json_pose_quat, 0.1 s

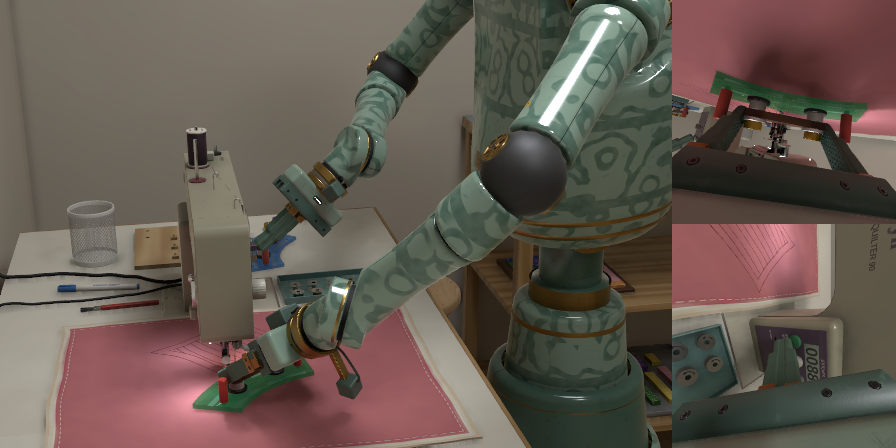R 458 -150 98, 78 9 -62, 62 8 78, 0. L 516 150 36, 46 -67 -58, 82 57 1, 94. Base. Camera 680 1482 696, -19 -92 -33, -98 21 -2
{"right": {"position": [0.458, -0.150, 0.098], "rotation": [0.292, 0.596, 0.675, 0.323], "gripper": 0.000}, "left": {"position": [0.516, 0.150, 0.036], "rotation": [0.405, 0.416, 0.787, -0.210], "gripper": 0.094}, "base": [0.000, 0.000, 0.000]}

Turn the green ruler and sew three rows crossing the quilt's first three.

{"left": {"position": [0.515, 0.152, 0.038], "rotation": [0.403, 0.417, 0.788, -0.208], "gripper": 0.086}}
